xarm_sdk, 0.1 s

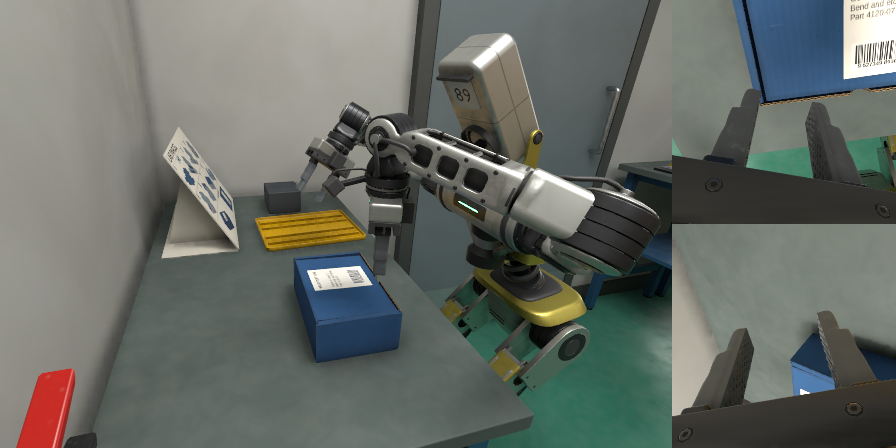R 450 -163 978, 56 13 -82, -81 -11 -57, 50. L 416 182 966, 0 -1 -100, -40 -92 0, 36. Base. Camera 661 690 1269, -29 -87 -39, -95 30 3
right.set_servo_cartesian([449.8, -162.8, 978.5, -145.1, 2.6, -80.3])
right.set_gripper_position(386)
left.set_servo_cartesian([415.7, 182.3, 966.2, 179.7, -0.4, -23.6])
left.set_gripper_position(279)
base.move(0.0, 0.0, 0.0)

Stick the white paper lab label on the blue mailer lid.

right.set_servo_cartesian([449.8, -162.6, 978.8, -145.0, 2.6, -80.4])
left.set_servo_cartesian([419.5, 227.9, 973.1, 180.0, 0.1, -20.7])
left.set_gripper_position(349)
base.move(-0.1, -0.1, 0.0)
